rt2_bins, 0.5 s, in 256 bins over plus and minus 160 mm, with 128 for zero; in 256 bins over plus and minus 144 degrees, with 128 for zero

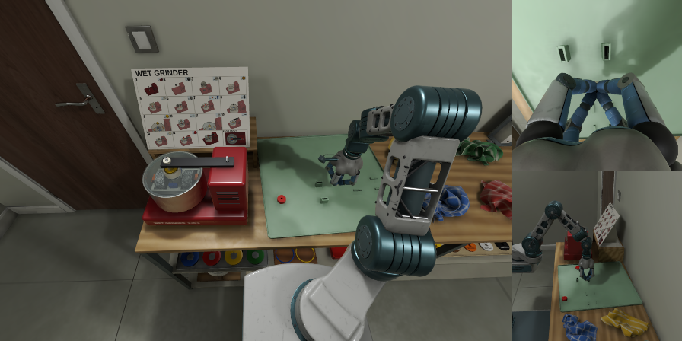R 517 -171 68, 1 0 -100, 73 -69 0, 6, tips 0 -13 154, 12 0 153, 0 12 154, -13 0 154. Base. Camera 16 162 776, 62 0 -79, -1 -100 0

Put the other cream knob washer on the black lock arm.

0 121 218 183 128 128 140 255 128 130 126 124 128 125 128 124 125 132 128 125 128 128 128
